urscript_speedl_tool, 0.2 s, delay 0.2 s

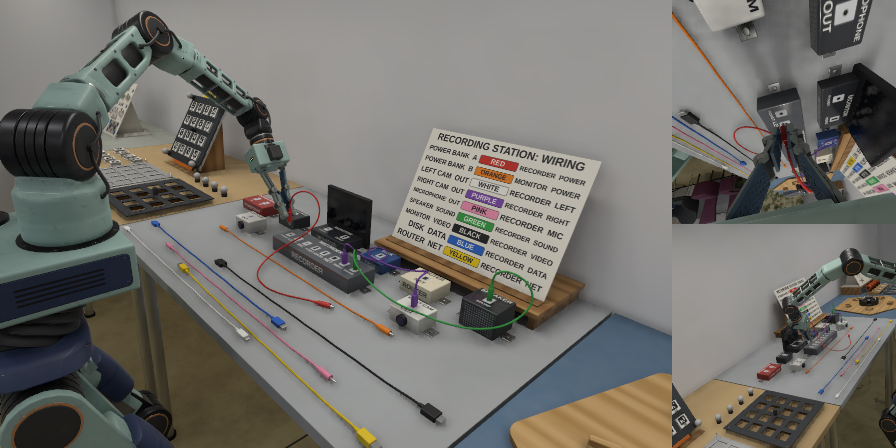R -117 430 1166, 37 82 -44, 76 1 65, 10. Base. Camera 533, 1 37 93, 100 -3 0

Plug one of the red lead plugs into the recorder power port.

speedl(in_tool([0.005, -0.001, 0.006, 0.00, 0.00, 0.00]), a=5)
rq_move(255)
set_base([0.000, 0.000, 0.00])
